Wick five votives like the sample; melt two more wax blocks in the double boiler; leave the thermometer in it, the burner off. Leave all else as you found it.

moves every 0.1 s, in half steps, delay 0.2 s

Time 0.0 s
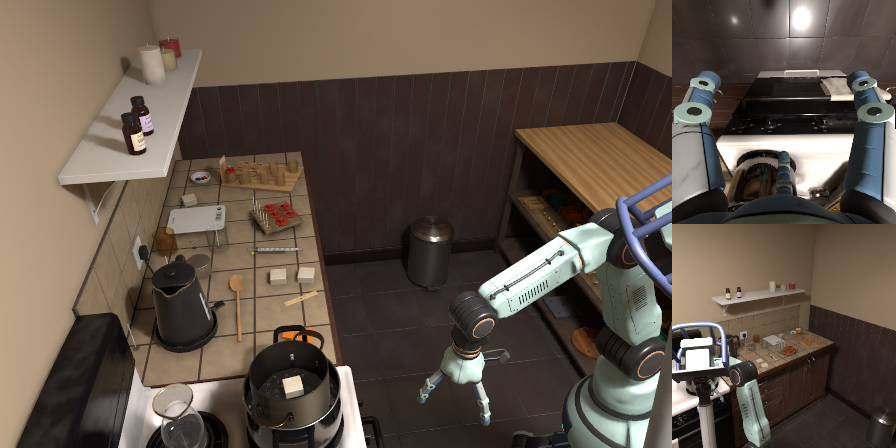C535 R565743423501600500460500408142t500418647i571541647m429541647e643654452

hold
R500494500
R500482500e500482500
R498466500e500464498
R496454501e500454498
R498450502500500500500e502454498
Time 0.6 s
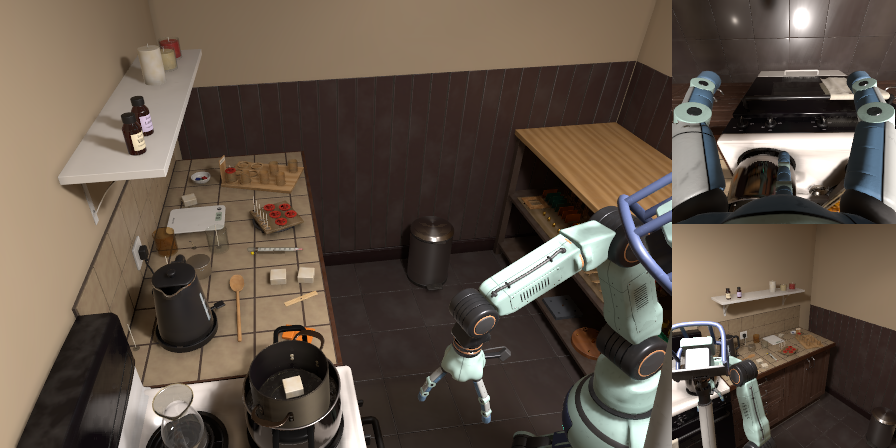C535 R565738423500600500460500408142t500418647i571541647m429541647e643650452

R500448500e502452498
R500454500e500452498
R498460502e498452498
R498462502500500500500e498452498
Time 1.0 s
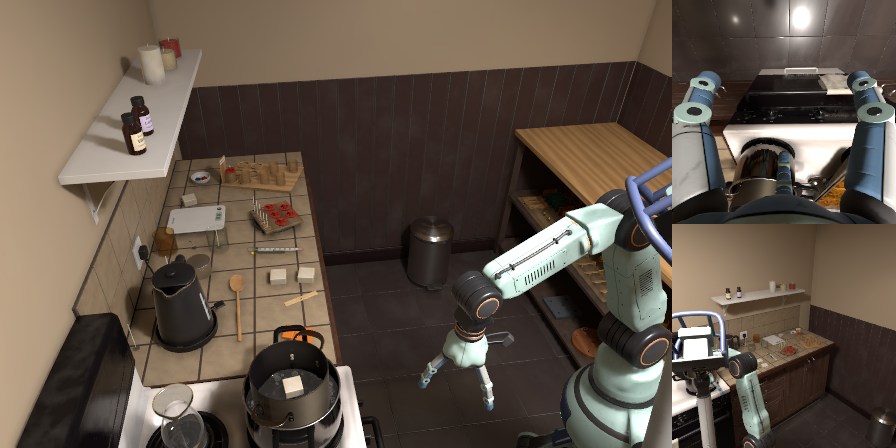C535 R565727423500600500460500408142t500418647i571541647m429541647e643640452

R500464500e498450498
R502474498e495452495
R502488498e495464495
R502500498500500498500
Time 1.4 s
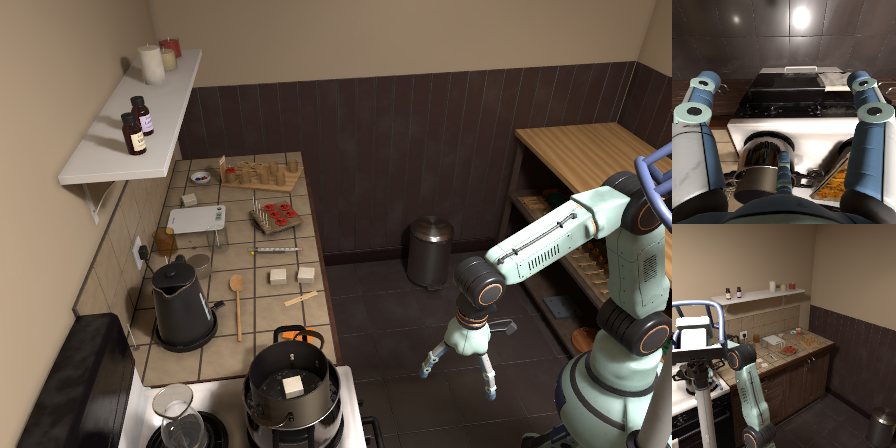C535 R565719424500600500460500409142t500418647i571541647m429541647e642629451

hold
hold
hold
R497498505
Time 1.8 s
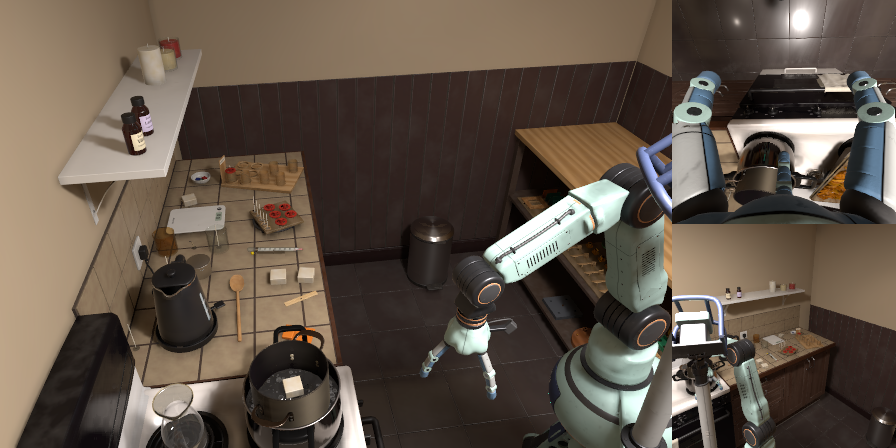C535 R565719423501600500460501409142t500418647i571541647m429541647e642628451

R498496520
R501492535500502502500
R505486552501504504500
R506482567501506504500
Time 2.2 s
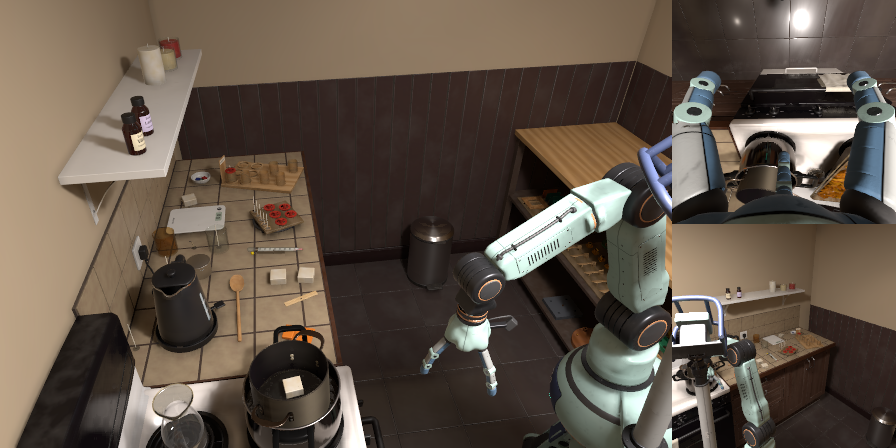C535 R565719427500600500459500409142t500418647i571541647m429541647e643627452

R505480583501506506500
R505478593503508507500
R508476598504510509500
R508476600504510511500
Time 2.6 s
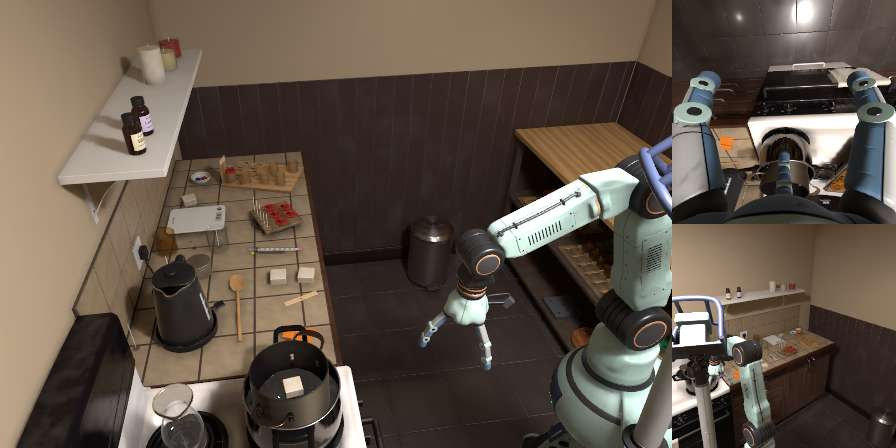C535 R566714445496600501455499411142t500418647i571541647m429541647e651625457

R508476598504512511500
R507476595504512509500
R506476597502512511500
R506476599502512511500
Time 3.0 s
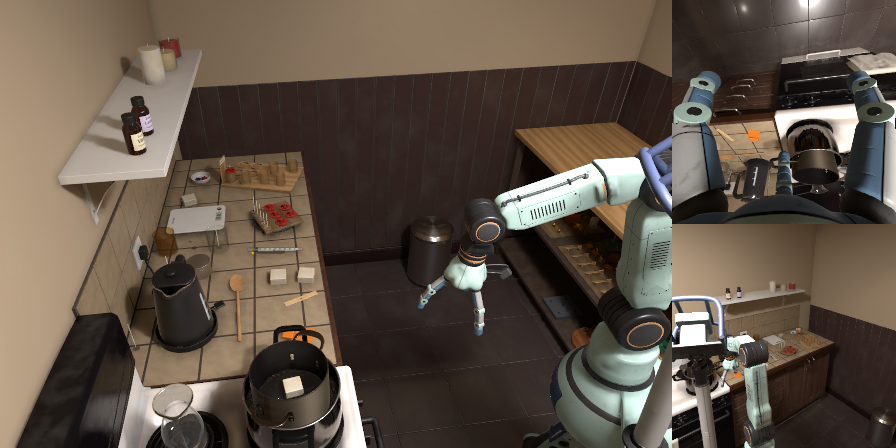C535 R568709466488599503447496415142t500418647i571541647m429541647e659623460

R508476600504512511500
R506478597503514513500
R507478595501512513500
R506476597502512511500
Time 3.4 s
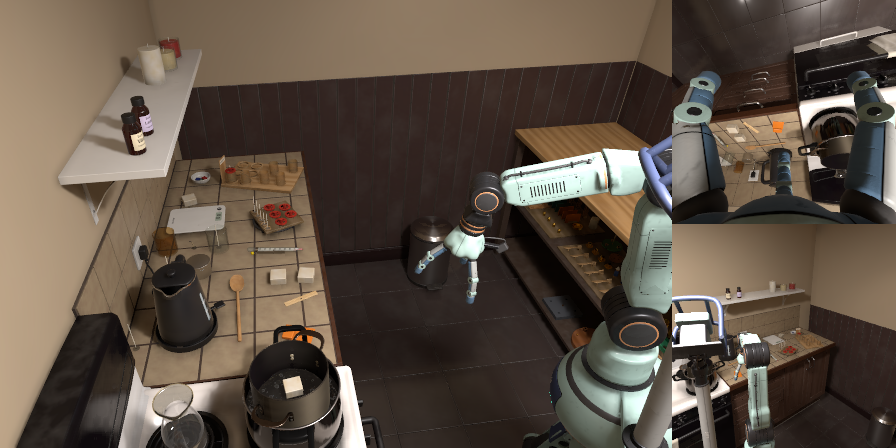C535 R569704488479598505440491420142t500418647i571541647m429541647e663623460

R506476597502512511500
R506478597502510511500
R508478598502510509500
R507478593501508506500
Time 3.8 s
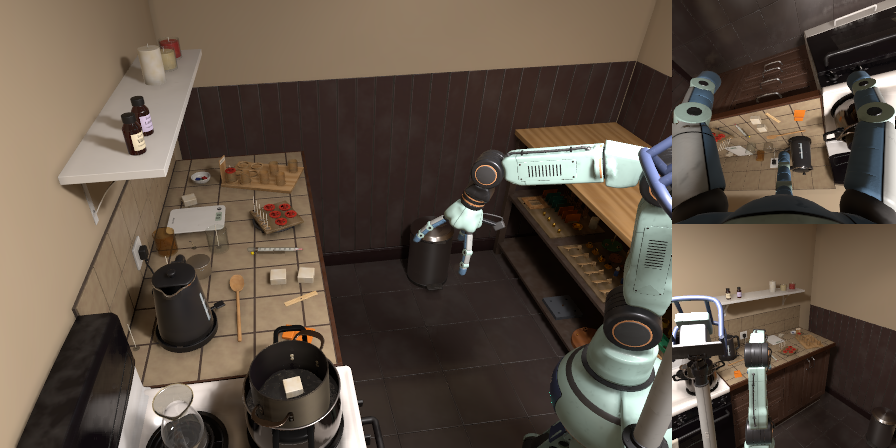C535 R570699510472596507435486426142t500418647i571541647m429541647e662623462

R506482581501506506500
R504484568501506504500
R502488547501504504500
R501492533
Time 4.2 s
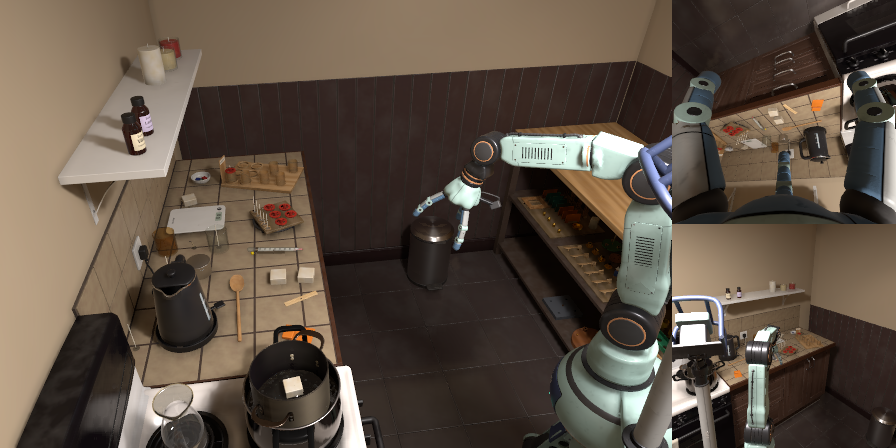C535 R572695528468594508432483429142t500418647i571541647m429541647e657624467

R502496519
hold
hold
hold
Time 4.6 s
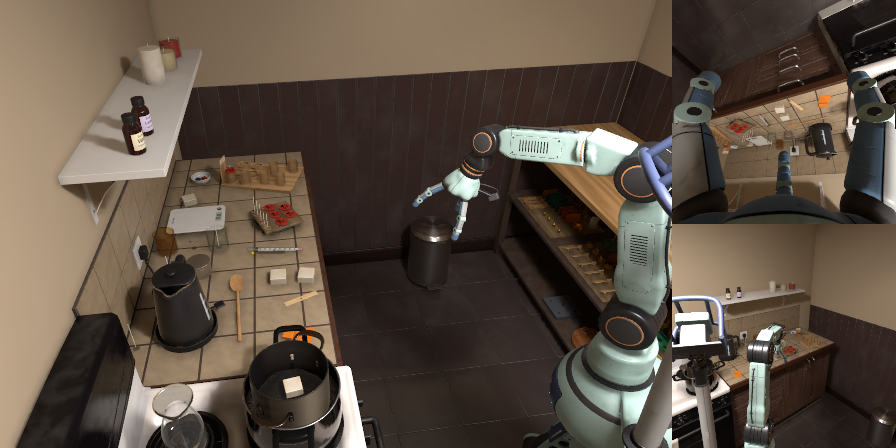C535 R572694533467594509431482430142t500418647i571541647m429541647e656625468

hold
B501498501
B503496501
R500500502 B505495502
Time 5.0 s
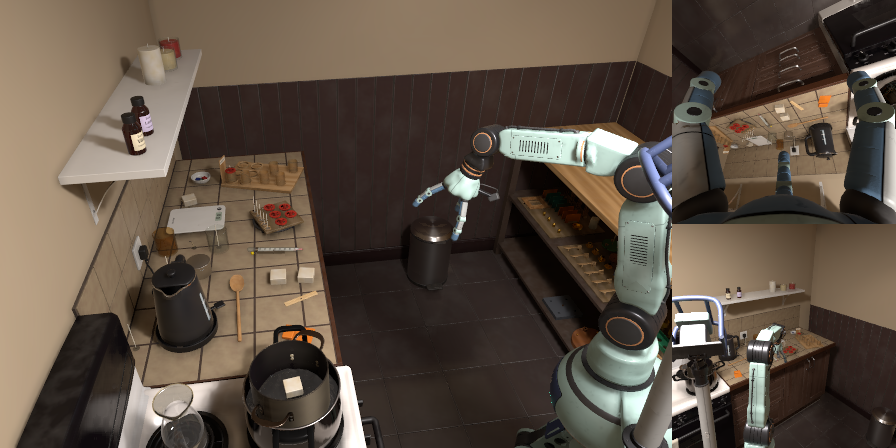C535 R572694533467594509431482429142t500418647i571541647m429541647e656624469

B506493503
B507491503
B509490503
B511488504
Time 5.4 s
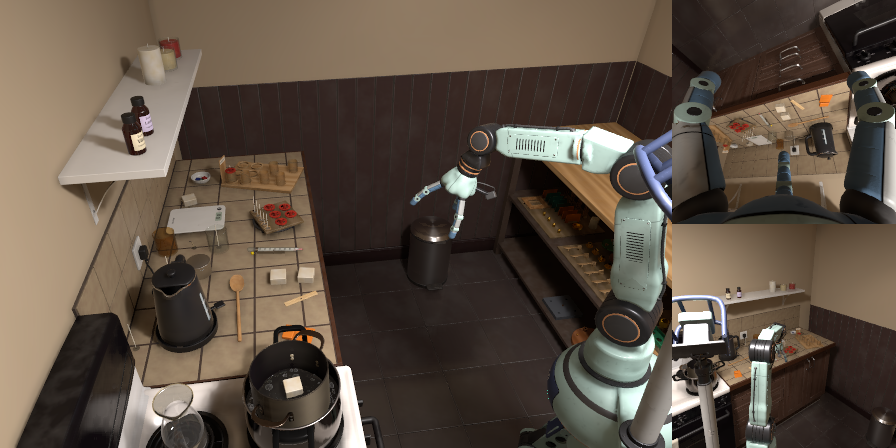C535 R570694536467594509432482429142t500418647i571541647m429541647e655624472

B512486505
B513484506
B514483507
B515482507
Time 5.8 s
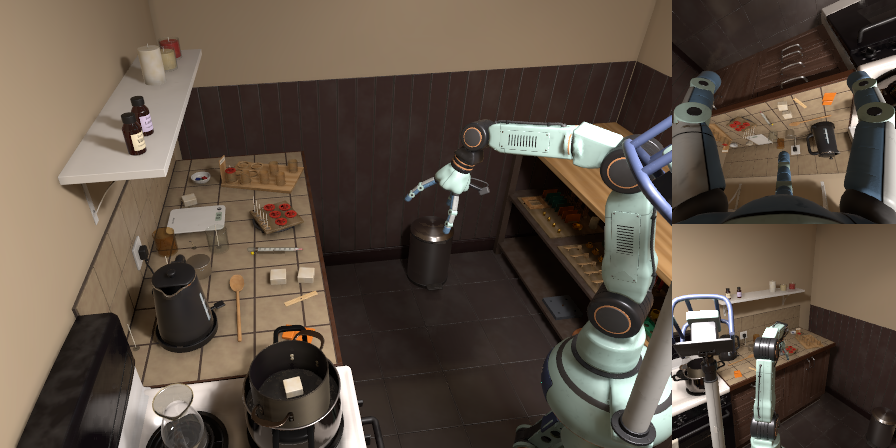C535 R566694542466594508433482428142t500418647i571541647m429541647e652624480

B517480507
B519478508
B520476509
B521475509
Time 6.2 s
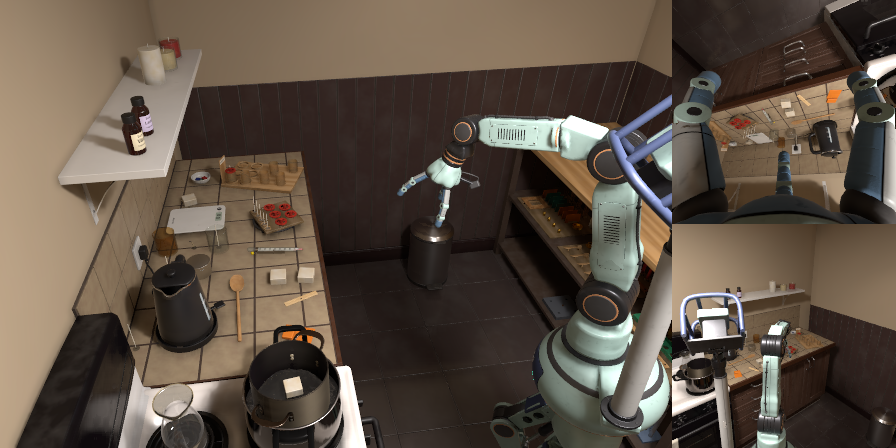C535 R561694550466594507435482426142t500418647i571541647m429541647e648624490

B522475509
B523473510
B524472511
B526470511
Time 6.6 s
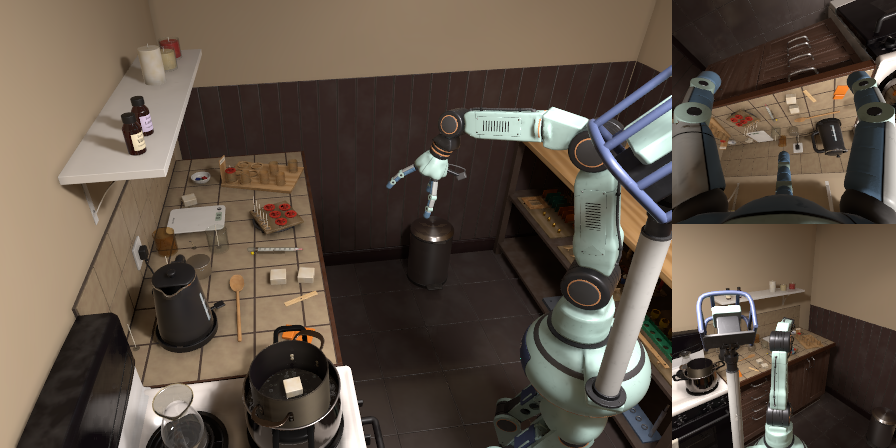C535 R554694562466594506437482425142t500418647i571541647m429541647e643624504

B527469511
B528468512
B528467513
B529466513
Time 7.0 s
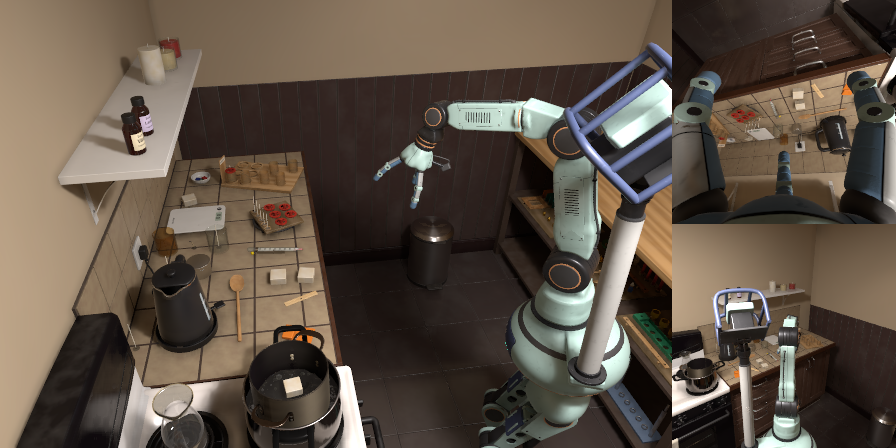C535 R545694575466594505440482422142t500418647i571541647m429541647e636624520

B529465512
B530464513
B531464513
B532463514
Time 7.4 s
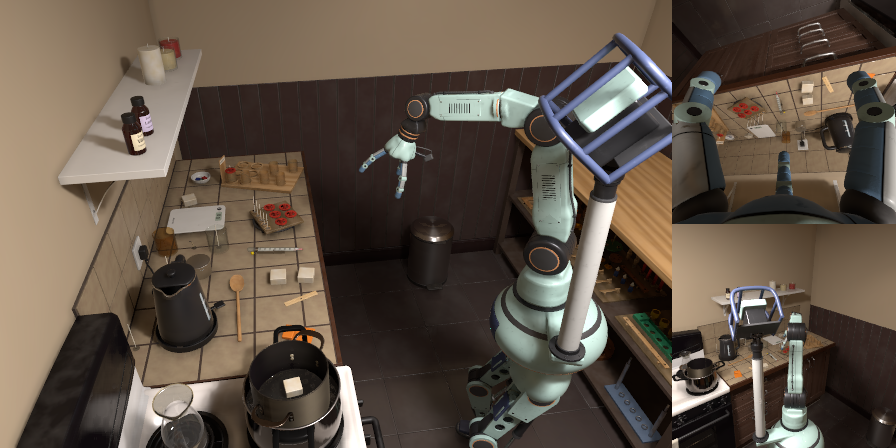C535 R534694589466594504443482420142t500418647i571541647m429541647e627624538

B533462514
B533462514
B533462514
B533461515
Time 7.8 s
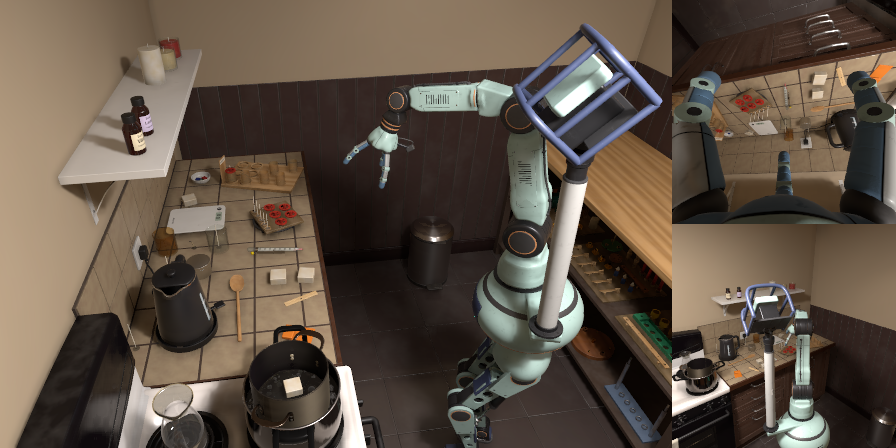C535 R522694604466594502446482418142t500418647i571541647m429541647e617624557

B534460515
B535460515
B534461514
B534460515
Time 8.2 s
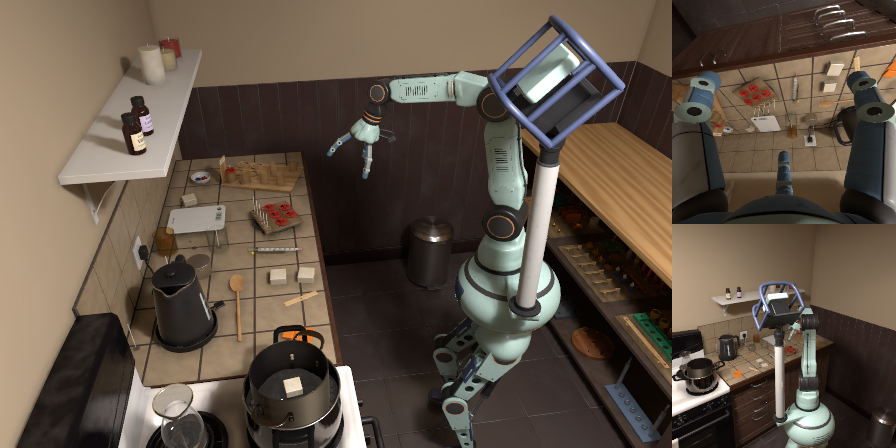C535 R508694619465594501450482415142t500418647i571541647m429541647e605624577

B534460515
B534461514
B534460514
B534460515
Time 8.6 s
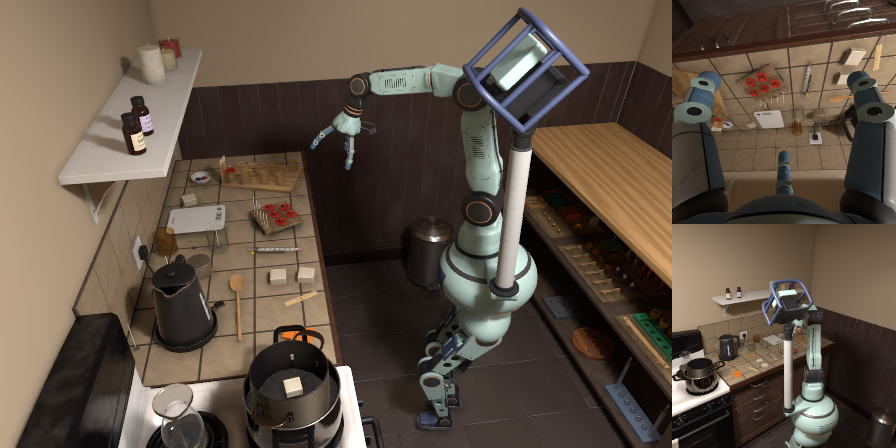C535 R494694634465594499454482413142t500418647i571541647m429541647e593624596

B534461515
B534462515
B533462514
B532463513
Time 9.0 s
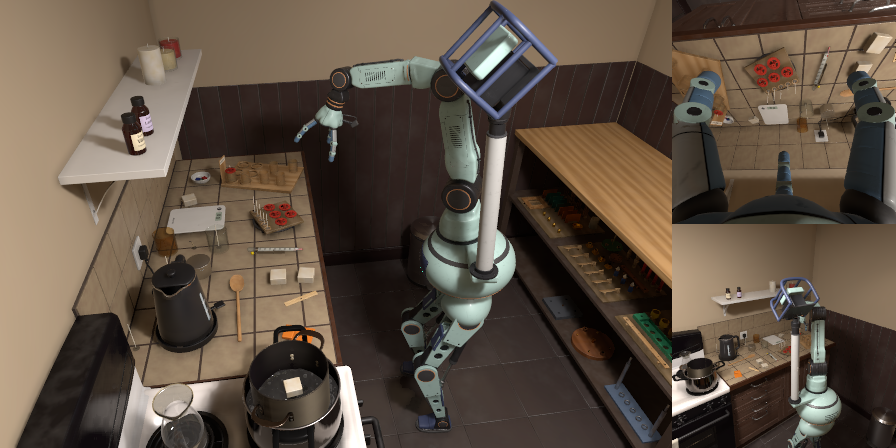C535 R479694647466594498458482411142t500418647i571541647m429541647e579624614

B532463514
B531463514
B530464513
B530466512
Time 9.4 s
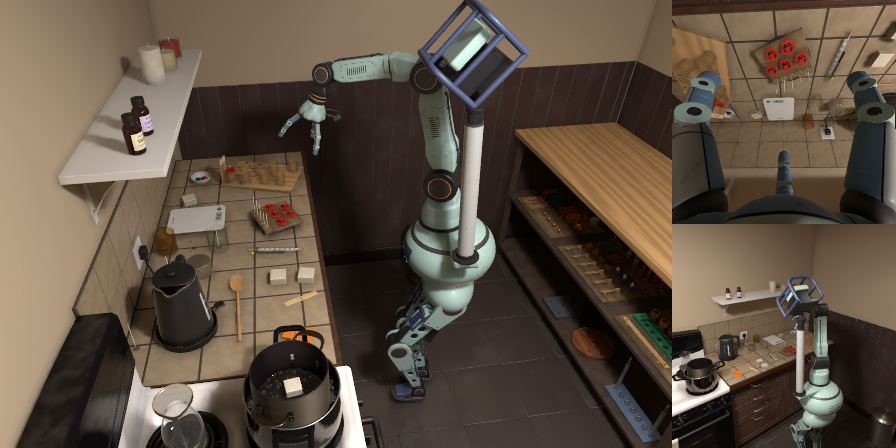C535 R464694660466594496462482409142t500418647i571541647m429541647e566624630

B529466512
B528467513
B527469512
B526469511
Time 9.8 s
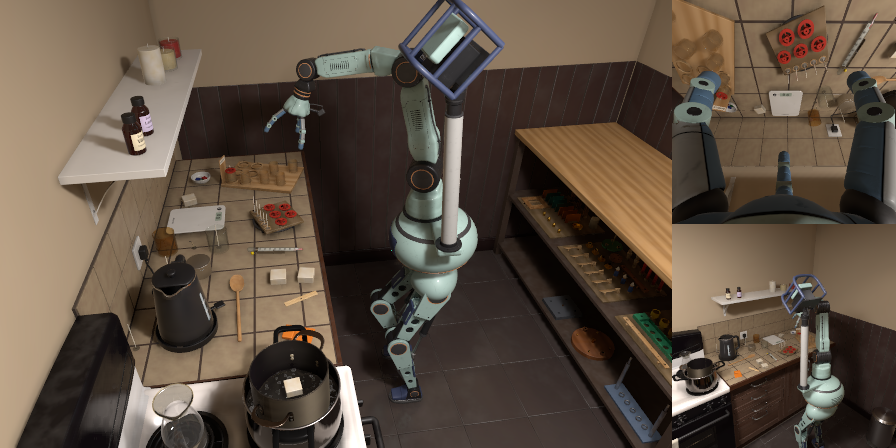C535 R450694671466594495465482408142t500418647i571541647m429541647e554624645

B525470511
B524472511
B523474510
B522474509
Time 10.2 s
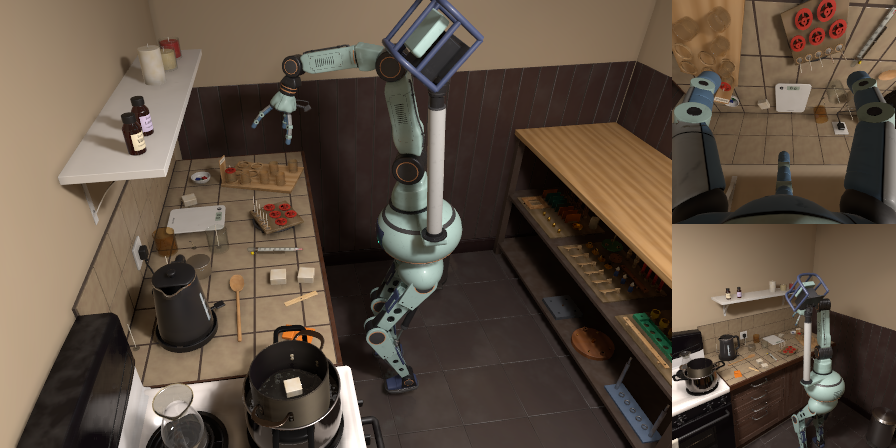C535 R438694680466594494468482407142t500418647i571541647m429541647e542624658

B521476509
B520477508
B518479508
B516480507
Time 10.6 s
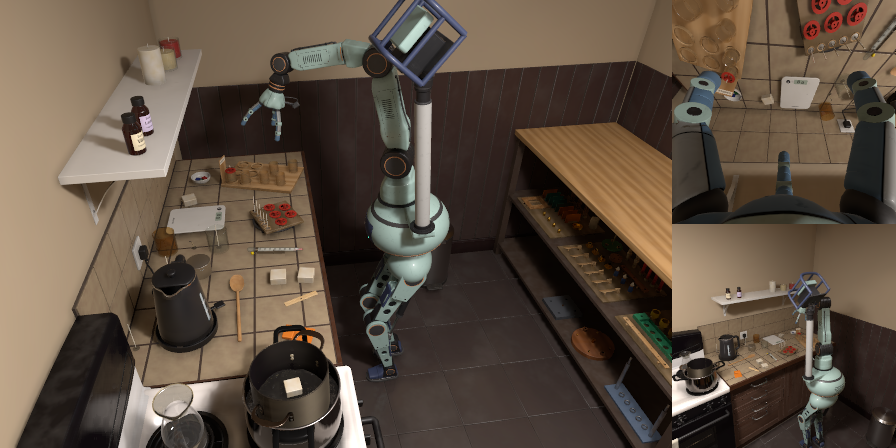C535 R428694687466594493471482406142t500418647i571541647m429541647e532624668

B515482507
B514483506
B513485506
B512486505
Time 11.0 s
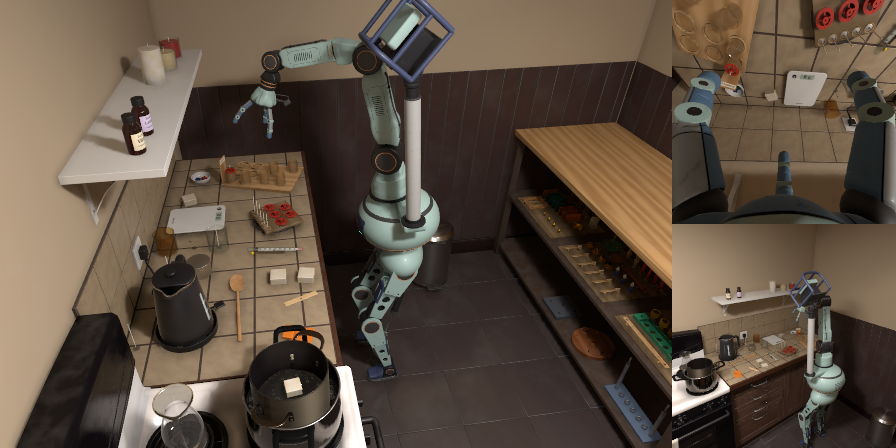C535 R420694692466594492473482405142t500418647i571541647m429541647e525624675

B510489504
B508490503
B507492503
B505494503
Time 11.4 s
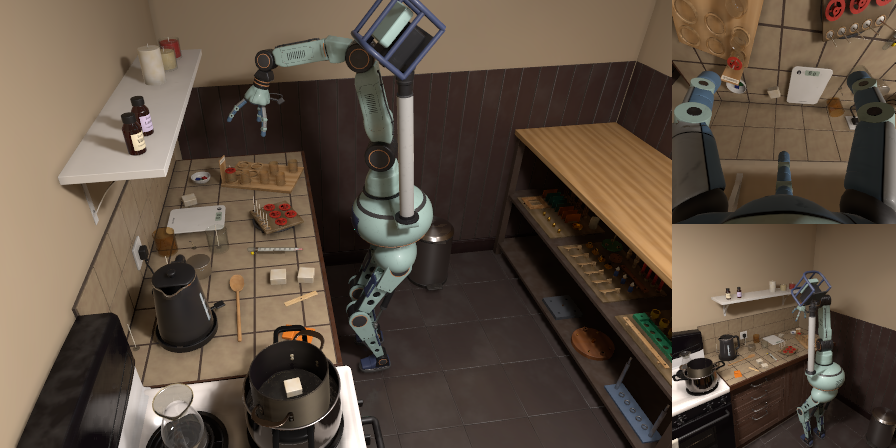C535 R414694695467594491474482405142t500418647i571541647m429541647e520624680

B504495502
hold
B501499500
hold
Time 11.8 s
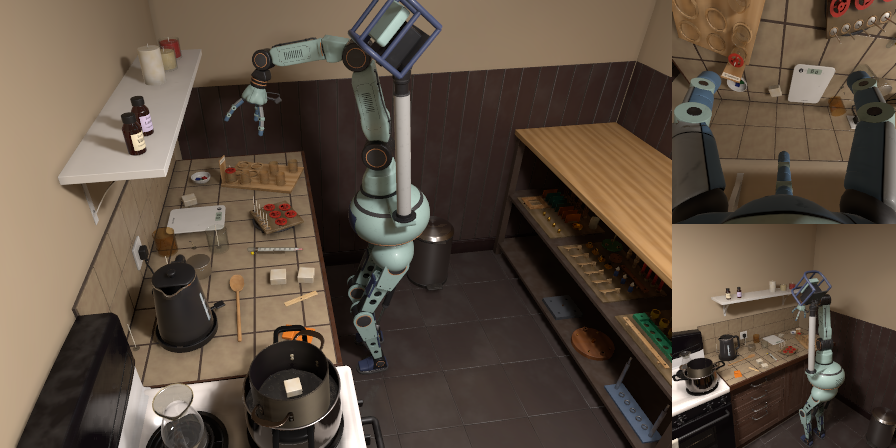C535 R412694696467594491475482405142t500418647i571541647m429541647e517624682

hold
hold
R501514513500500498500t500504500i496498500m504498500
R505530526501500494500t500512500i490494500m510494500
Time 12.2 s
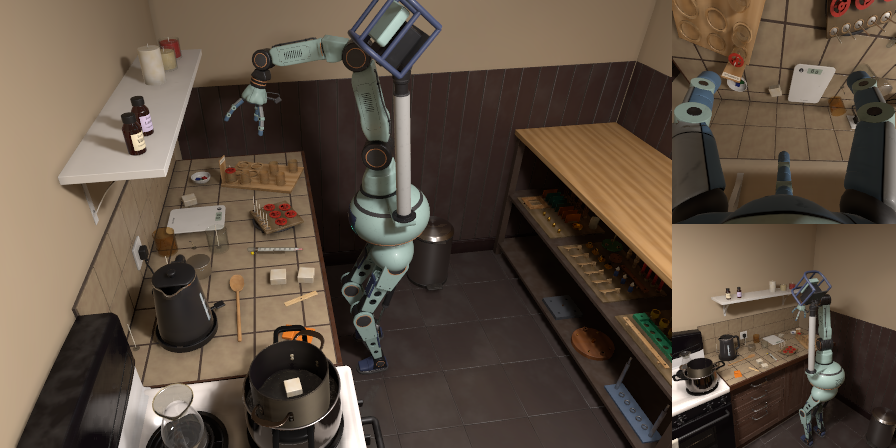C535 R412694696467594491475482405142t500418647i571541647m429541647e517624682

R506544538502500492500i490494500m510494500
R509554547504498491500t500509499i491495499m509495499
R512566558504498489500t500506500i491495500m509495500
R513574564502500488500t500506500i490495500m510494500
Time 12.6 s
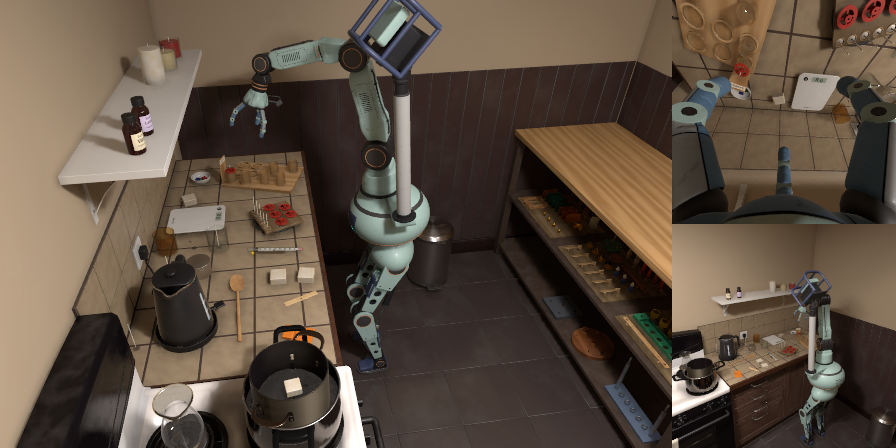C535 R414703704472596492475485404122t500431647i559534647m441534647e513626684

R512576568502500488500t500506500i490494500m510494500
R512578568504500489500t500507500i490494500m510494500
R513578566504500489500t500507500i490494500m510494500
R514578568504500489500t500508500i490494500m510494500
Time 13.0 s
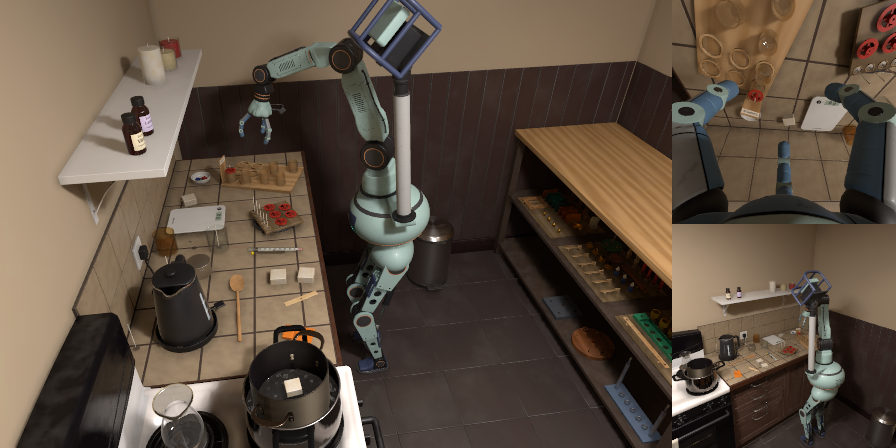C535 R417719719480598494474489404098t500439647i547527647m453527647e505629689

R512576568504500491500t500508500i490494500m510494500
R513576566504500491500t500509500i490494500m510494500
R513578566504498489500t500509500i496497500m505498500
R513576564504498489500t500511500i496498500m504498500
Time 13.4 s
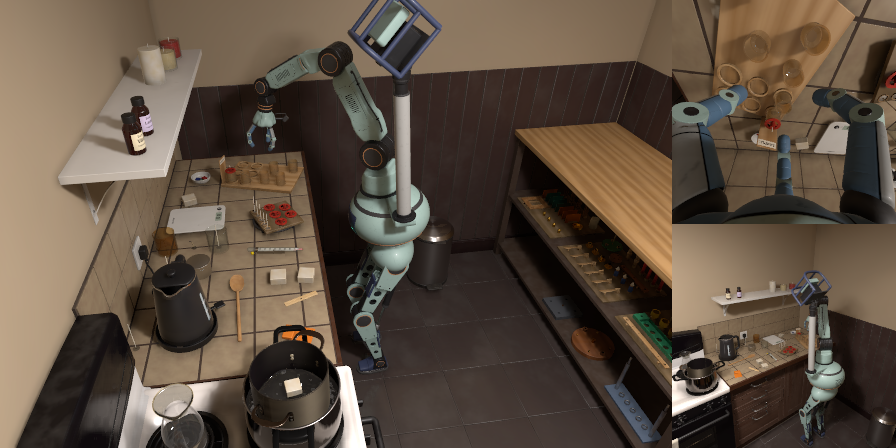C535 R421737734488599496474493404073t500449647i536520647m464520647e495635698

R511570553504500489500t500512500i497499500
R506560538506500491500t500503500i493496499m506496499
R503548523504500493500t500510498i484491495m516491495
R504534511504500493500t500505499i495497499m505497499
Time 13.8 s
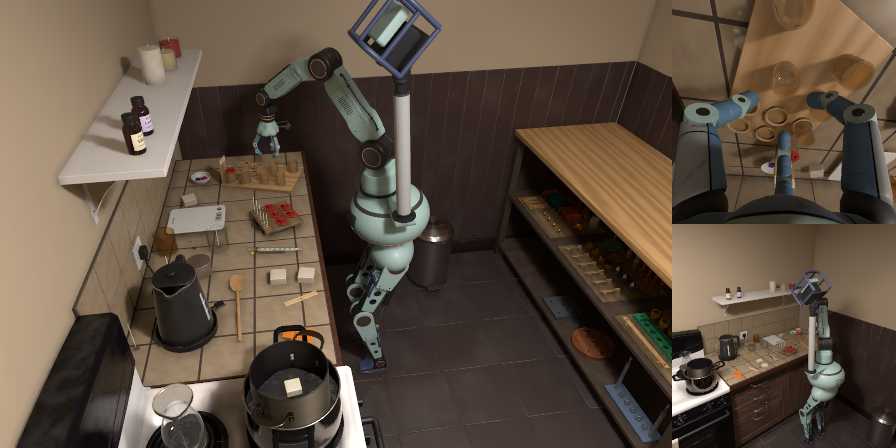C535 R423752745497600499474498403058t500461647i531518647m469518647e486642706

R501518504t500502500i505503501m495503501
R500506500
hold
hold
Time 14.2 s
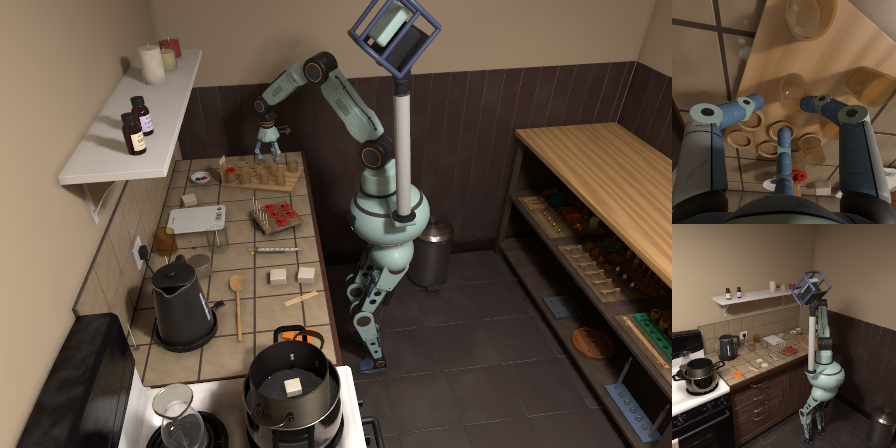C535 R424757747500600500474500403052t500465646i529517646m471517646e483645708

R509500488
R519504477
R514520482
R504538493
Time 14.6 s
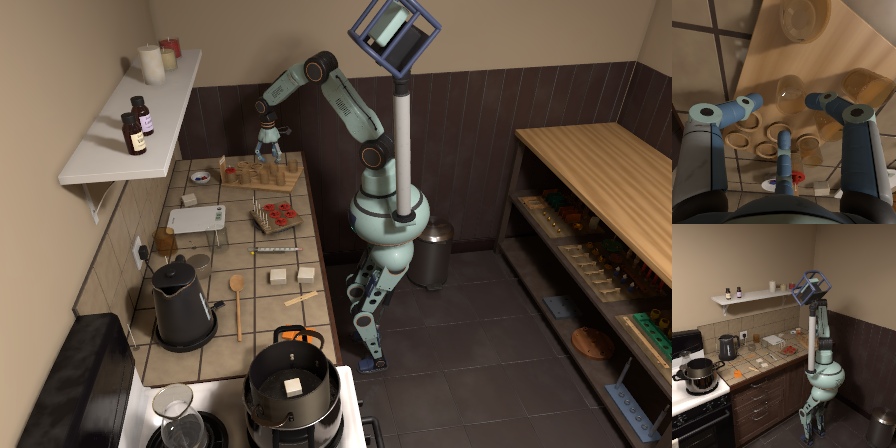C535 R426757745500600500474500403056t500464646i531518646m469518646e485643706

R500540500
R500530502
R500516500
hold
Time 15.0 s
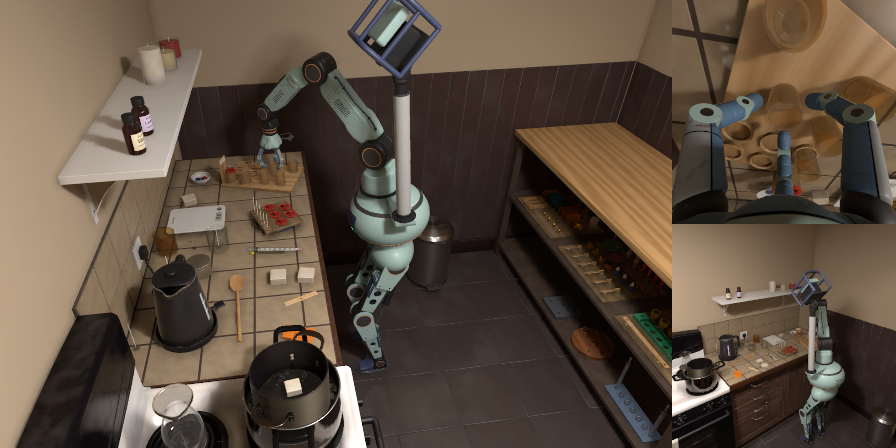C535 R426765744500600500474500403056t500464646i531518646m469518646e482646708

hold
R500500500
Rt500504500i496498500m504498500
hold
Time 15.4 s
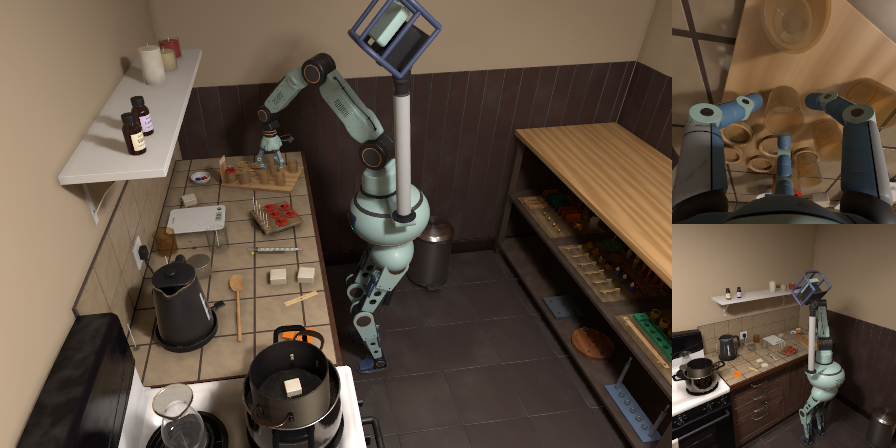C535 R426766744500600500474500403056t500464646i531518646m469518646e482646708

Rt500504500i496498500m504498500
Rt500504500i496497500m504498500
Rt500504500i496497500m504498500
Rt500504500i496498500m504497500
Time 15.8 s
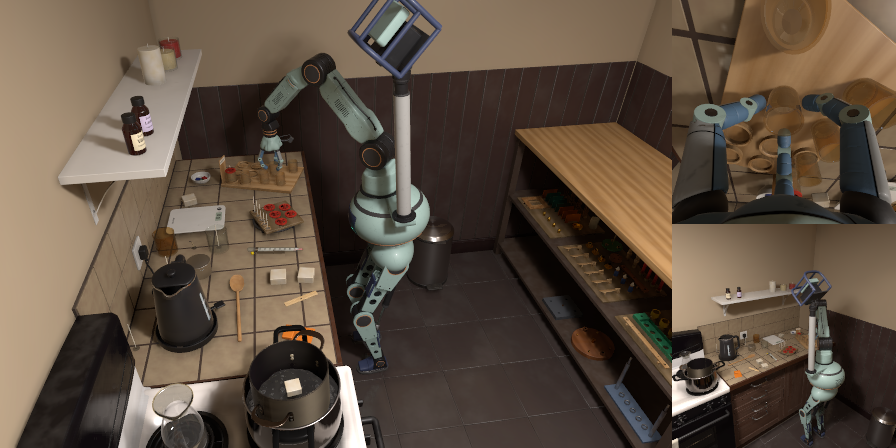C535 R426766744500600500474500403046t500469646i526515646m473516646e482646708

Rt500499500i501500500m504497500
Rt500499500i501500500m501499500
Rt500505499i493496498m505497498
Rt500511497i486492495m512493495
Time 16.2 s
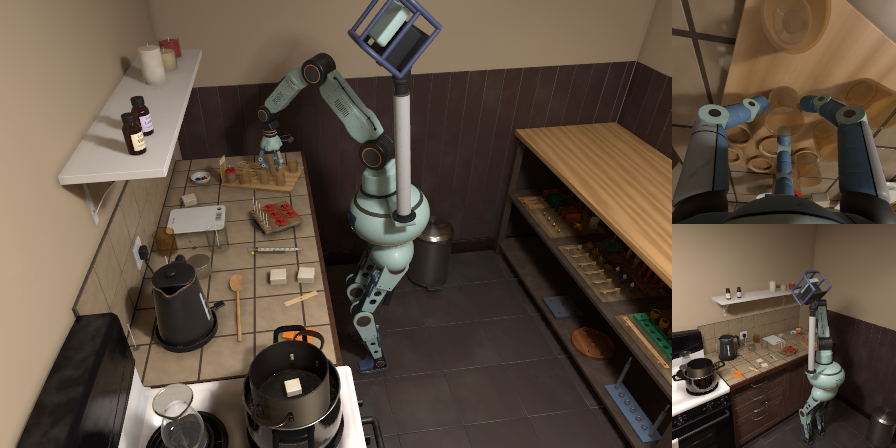C535 R426766744500600500474500403042t500470647i526515647m476514647e482646708

R500498500t500515495i482490492m516491492
R500488500t500513495
R498478502t500509497i489493496m511494496
R484472509i489493495m510495496
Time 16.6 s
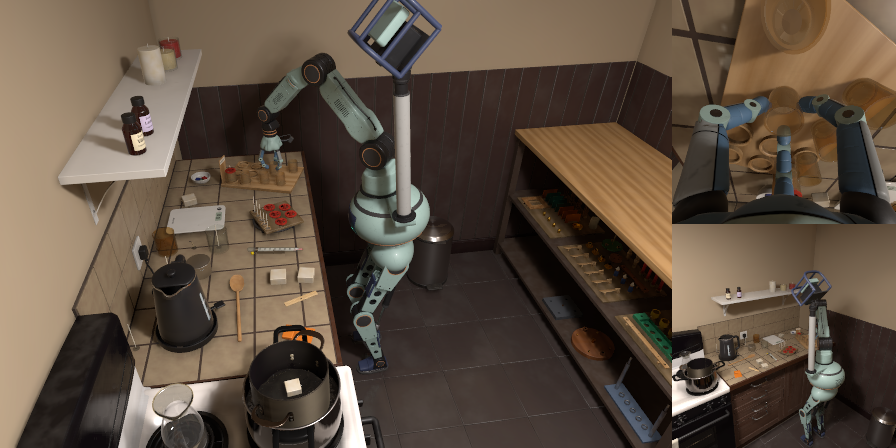C535 R426765744500600500474500403038t500472646i524514646m478513646e482646707

R468472516
R448482526
R431492535i488492495m512494496
R424498541t500511496i486491494m513493494
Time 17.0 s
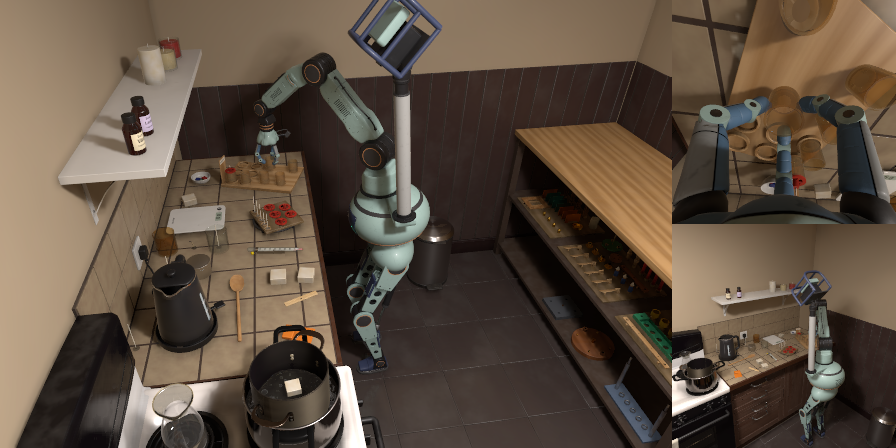C535 R419759747500600500474500403038t500472646i524514646m477513646e480648709

R422500541t500512495i484490493m515492493
R422500541t500513495i483490493
R424500539
R433500535
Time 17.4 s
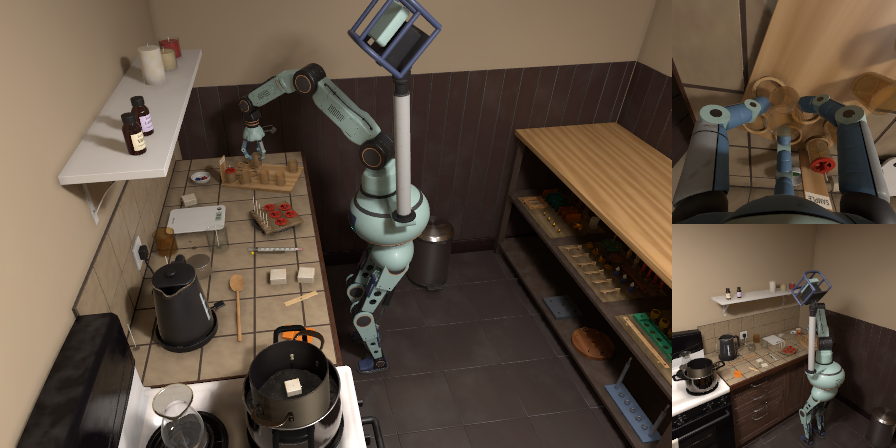C535 R402759756501600500474500403038t500473646i524514646m478513646e470661715

R447502528
R463508519
R475512513
hold
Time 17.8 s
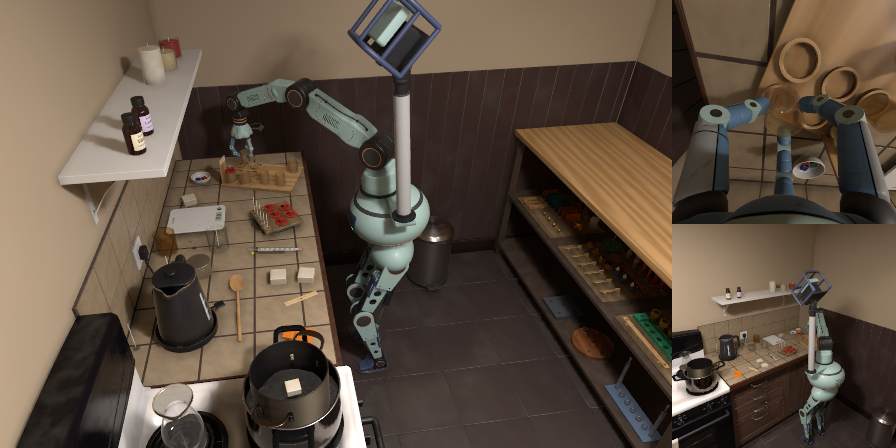C535 R390760762501600500474500403038t500473646i524514646m478513646e463676719

R498502502
R500500500
hold
hold
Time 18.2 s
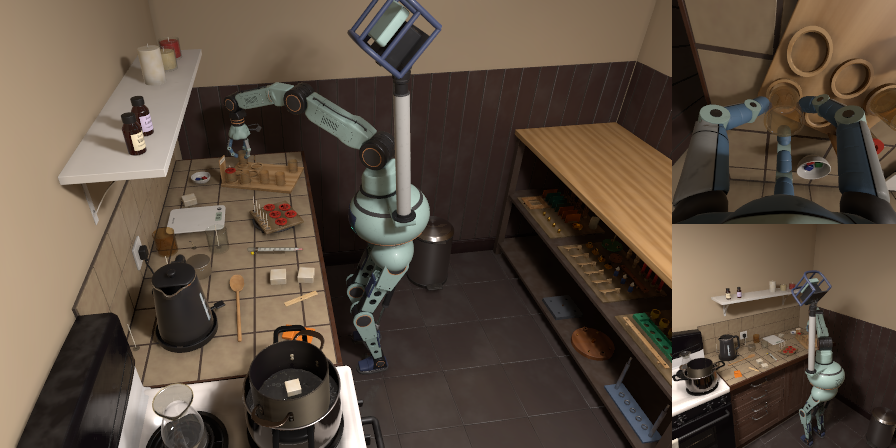C535 R389761763500600500474500403038t500473646i524514646m478513646e462679720

R500506500
R498512500
R498518500
R500518500
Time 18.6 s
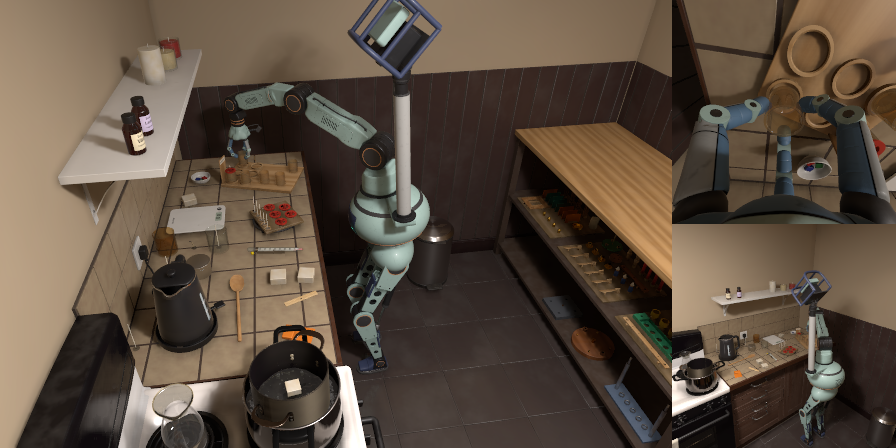C535 R388762763500600500474500403038t500473646i524514646m478513646e461679720

R500514500
R500510500
hold
Rt500508497i488493495m510496496
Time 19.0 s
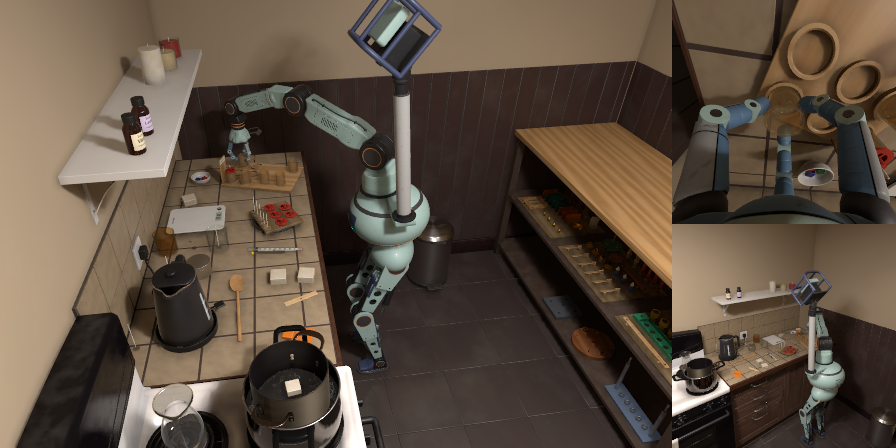C535 R388766763500600500474500403038t500473646i524514646m478513646e461681720

hold
hold
Rt500504499i494496498m506497499
Rt500501500i500499500m501500500
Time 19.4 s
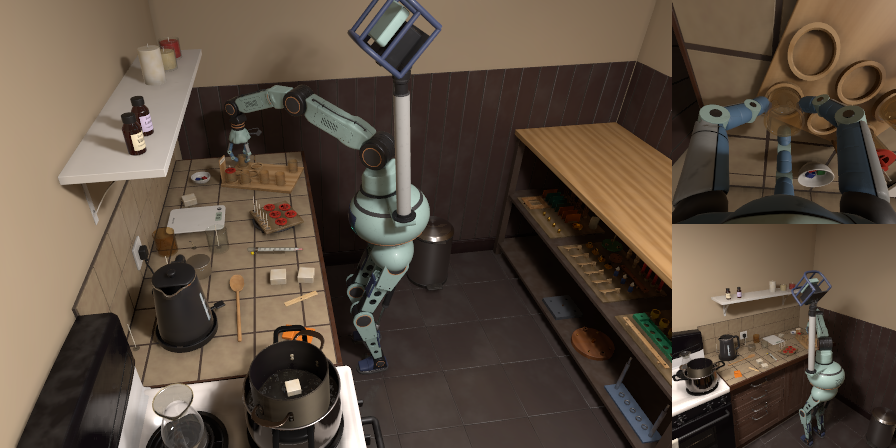C535 R388766763500600500474500403038t500472646i524514646m477513646e461681720

Rt500498500i502501500m498501500
Rt500496500i503502500m497502500
Rt500493500i506504500m493504500
hold
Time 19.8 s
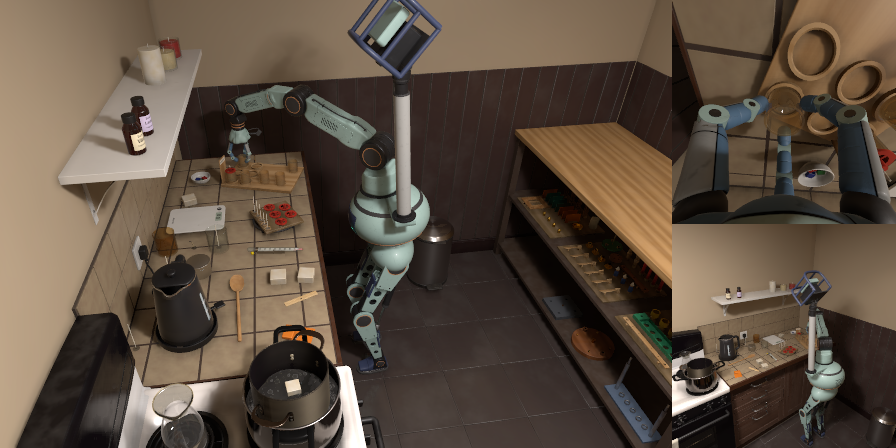C535 R388766763500600500474500403043t500470647i526515647m475514646e461681720

Ri504502500
hold
R500490500
R500472500
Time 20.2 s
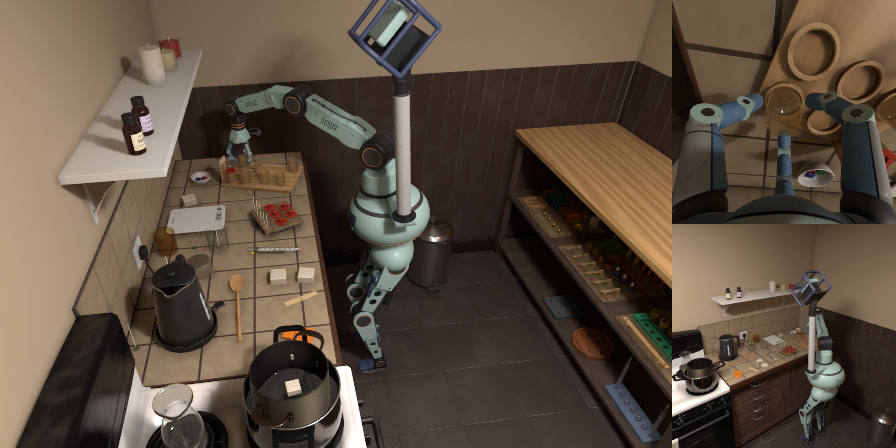C535 R388766763500600500474500403056t500464647i531518647m470518647e461681720

R508458489
R520456472
R535464452
R549482433
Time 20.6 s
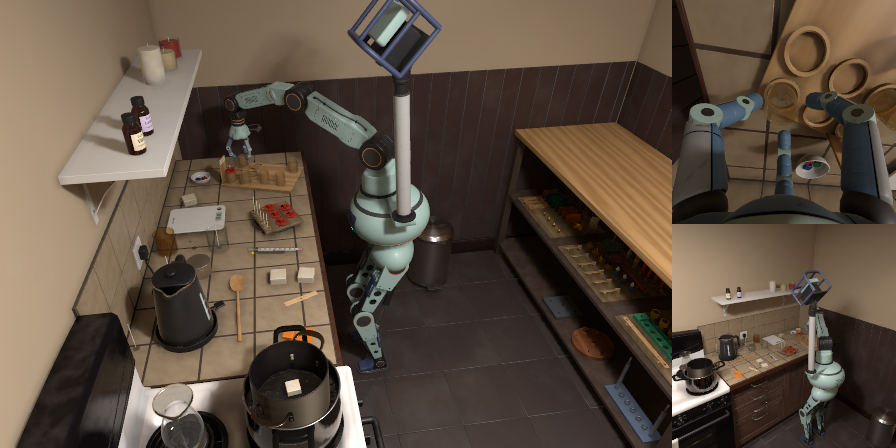C535 R390758760500600500474500403056t500464647i531518647m469518647e463673718

R556496420
R558500418
R558500418
R558500420
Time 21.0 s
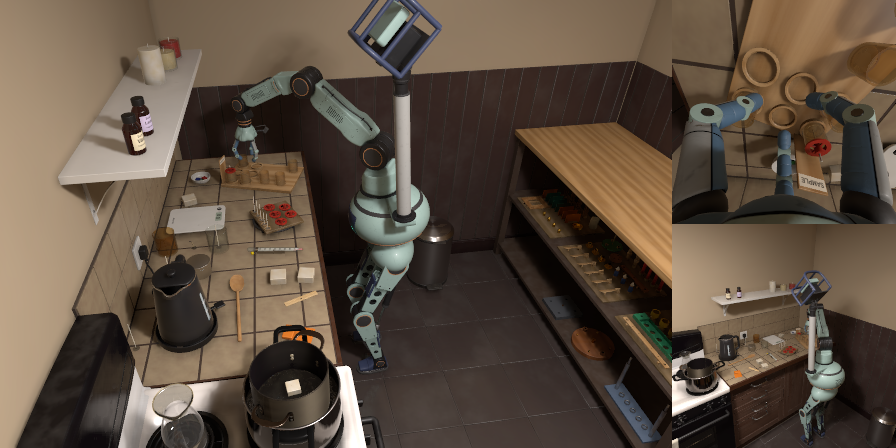C535 R402756744499600501474501403056t500464647i531518647m469518647e472655708

R552500425
R546502436
R535506452
R523510468
